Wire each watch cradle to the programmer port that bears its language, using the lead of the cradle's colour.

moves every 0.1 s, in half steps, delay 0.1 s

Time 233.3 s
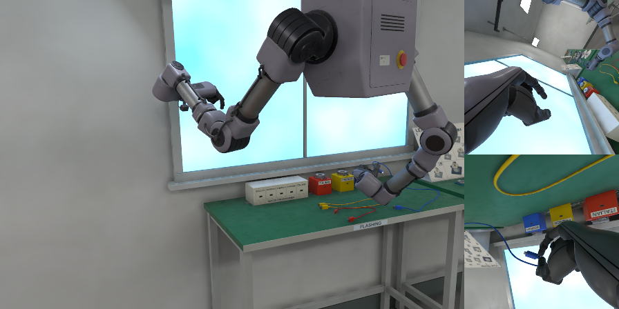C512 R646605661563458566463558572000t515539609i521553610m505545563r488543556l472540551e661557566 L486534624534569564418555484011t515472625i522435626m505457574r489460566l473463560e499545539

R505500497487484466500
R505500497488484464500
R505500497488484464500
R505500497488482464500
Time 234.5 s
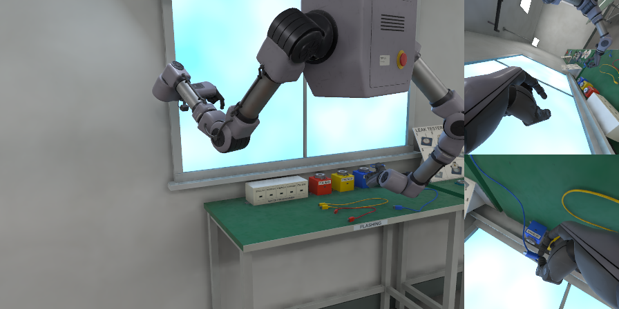C512 R646605660498455589500589545000t515539609i521553610m505545563r488543556l472540551e678545566 L486534624534569564418555485011t515472625i522435626m505457574r489460566l473463560e499545539

R501498496494482464500
R501498496495482466500
R499500494496480464500
R499500494498480465500
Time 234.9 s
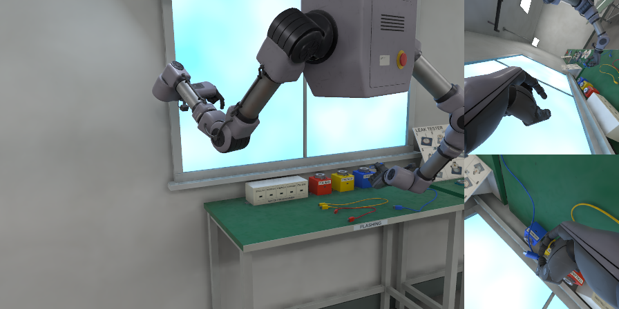C512 R646604659476463590518589541000t515539609i521553610m505545563r488543556l472540551e683541568 L486534624534569564418555485011t515472625i522435626m505457574r489460566l473463560e499545539

R499500494500480465500
R499500496500480465500
R497500495500480465500
R497500495500480465500
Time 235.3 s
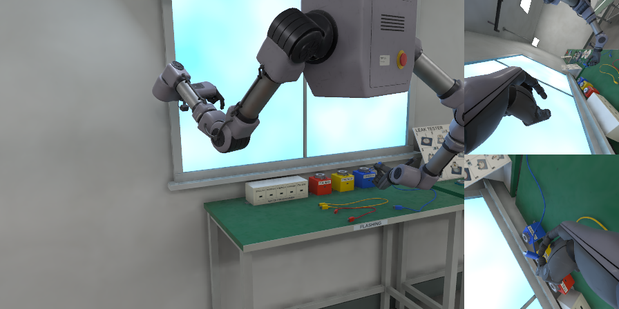C512 R644605658455473585534583544000t515539609i521553610m505545563r488543556l472540551e686536570 L486534624534569564418555484011t515472625i522435626m505457574r489460566l473463560e499545539

R498502498502480466500
R498504498502478466500
R497502497501480467500
R498502498501488480500
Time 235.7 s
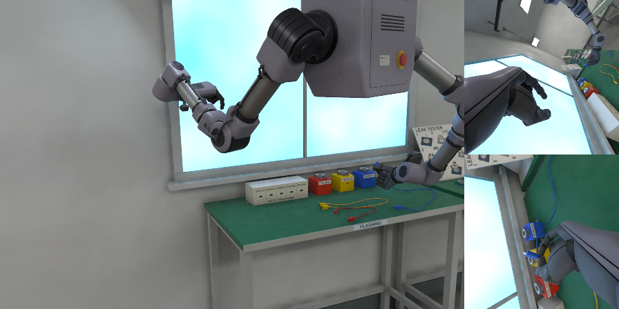C512 R643606657438486577547572551000t515539609i521553610m505545563r488543556l472540551e689533573 L486534624534569564418555484011t515472625i522435626m505457574r489460566l473463560e499545539

hold
hold
R500500500500500500500
R500500498500498498500
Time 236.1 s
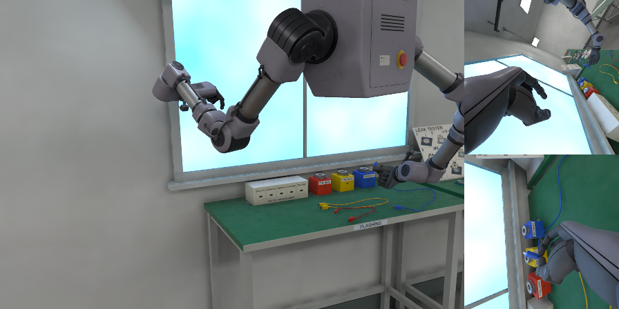C512 R643606656433492573550568554000t515539609i521553610m505545563r488543556l472540551e690531574 L486534624534569564418555484011t515472625i522435626m505457574r489460566l473463560e499545539

R498500498501490486500
R497502497502484474500
R497504497501478467500
R497506497502476466500
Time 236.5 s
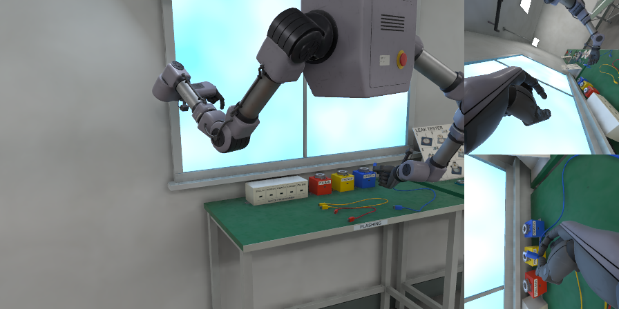C512 R642607656428498569553562557000t515539609i521553610m505545563r488543556l472540551e691530575 L486534624534569564418555484011t515472625i522435626m505457574r489460566l473463560e499545539

R497504497503476468500
R497504497503476468500
R495506497503476468500
R495508497504476466500
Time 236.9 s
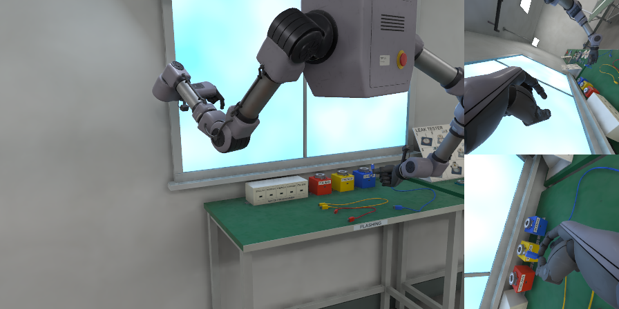C512 R641608655419515556556548568000t515539609i521553610m505545563r488543556l472540551e694525579 L486534624534569564418555484011t515472625i522435626m505457574r489460566l473463560e499545539

R495508497505476468500
R495508497505476468500
R494508499505474468500
R494508499505474470500
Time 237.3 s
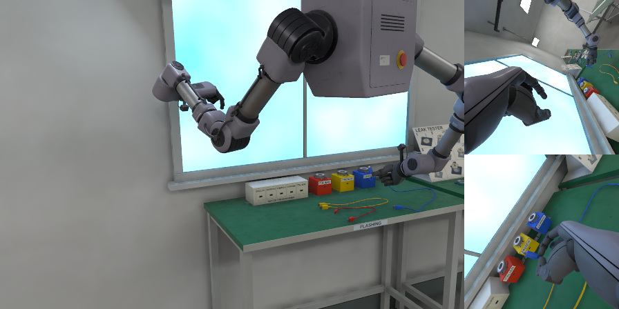C512 R640611653416533542552533579000t515539609i521553610m505545563r488543556l472540551e695522583 L486534624534569564418555484011t515472625i522435626m505457574r489460566l473463560e499545539

R495510497505474470500
R493512496505474470500
R493512496505472470500
R492512498505472470500
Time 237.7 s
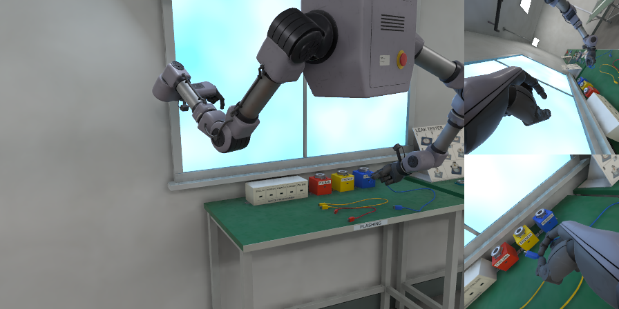C512 R639614652418550528542519588000t515539609i521553610m505545563r488543556l472540551e696519587 L486534624534569564418555484011t515472625i522435626m505457574r489460566l473463560e499545539

R494514499505472470500
R493516496506472473500
R493516496506472475500
R493516496505476477500
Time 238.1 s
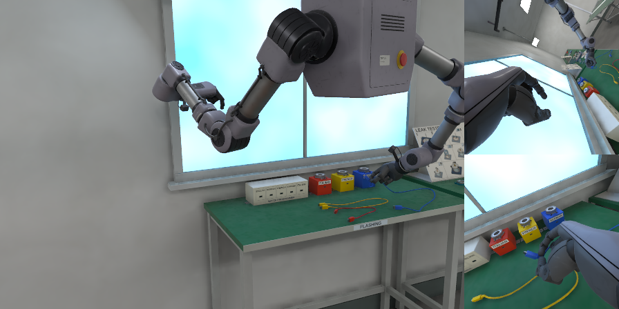C512 R638617651426565515526508596000t515539609i521553610m505545563r488543556l472540551e696518592 L486534624534569564418555484011t515472625i522435626m505457574r489460566l473463560e499545539

R494512499504482482500
R496508499503488488500
hold
R500502500
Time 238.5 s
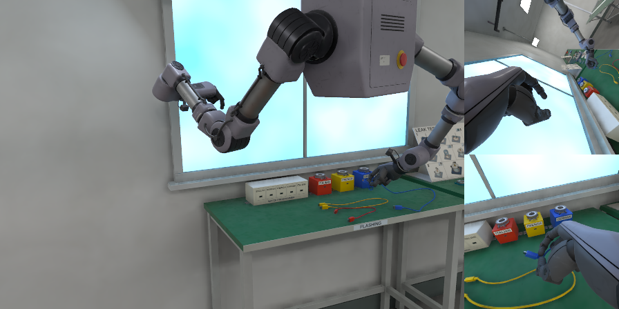C512 R637620650433574507513503599000t515539609i521553610m505545563r488543556l472540551e695518594 L486534624534569564418555484011t515472625i522435626m505457574r489460566l473463560e499545539

hold
hold
R500500502
R493500505500498500500 B499500497
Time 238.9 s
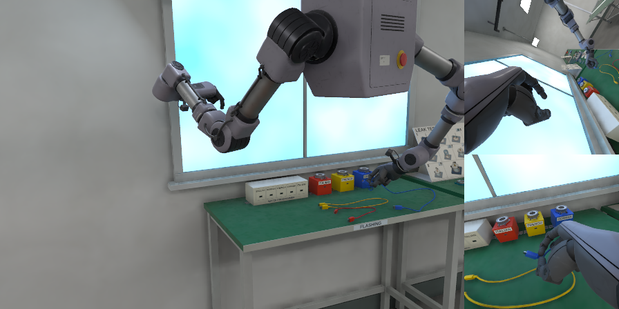C512 R637621650434575507513502599000t515539609i521553610m505545563r488543556l472540551e695518594 L486534624534569564418555484011t515472625i522435626m505457574r489460566l473463560e499545539

R482500508500496500500 B497500493
R473500512500494500500 B496500488
R466500517500494500500 B495499484
R461500522500494500500 B495499481
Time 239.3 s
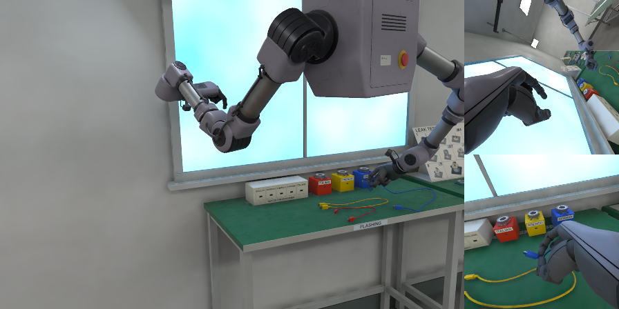C512 R636621650434575506512502599000t515539609i521553610m505545563r488543556l472540551e696519592 L490534625535569563417555486011t515472625i522435626m505457574r489460566l473463560e500545540

R458498524500492500500 B494500480
R462498519500492500500 B495500482
R467500515500494500500 B495500485
R476500512500496500500 B497500489
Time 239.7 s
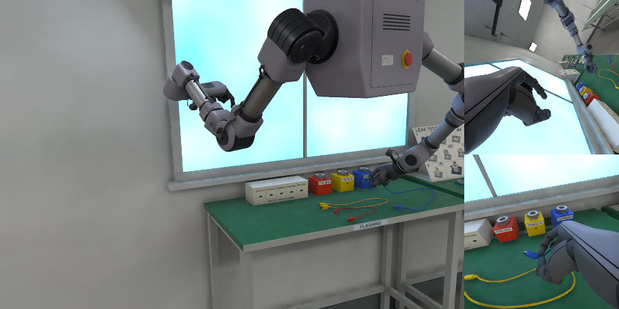C512 R637621650434575507512502599000t515539609i521553610m505545563r488543556l472540551e699522588 L497534629539569561417555491011t515472625i522435626m505457574r489460566l473463560e502545543

R489500506 B498500494
R496500501
hold
R500500500
hold
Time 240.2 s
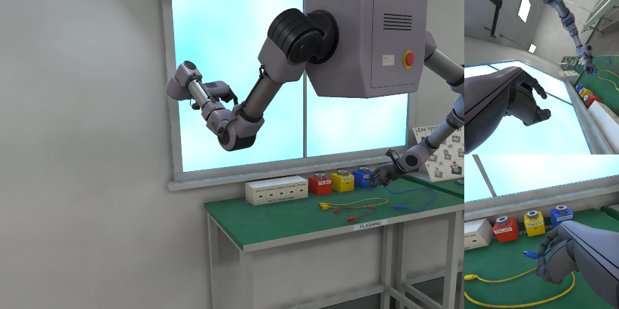C512 R637620650434575507513502599000t515539609i521553610m505545563r488543556l472540551e700524585 L499534630540569560417555492011t515472625i522435626m505457574r489460566l473463560e503545544

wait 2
R500498500 L500502500
Re504500503 L500508500e500508500
Re507500507 L500518500e500518500
Re511502510 L500526500e500528500
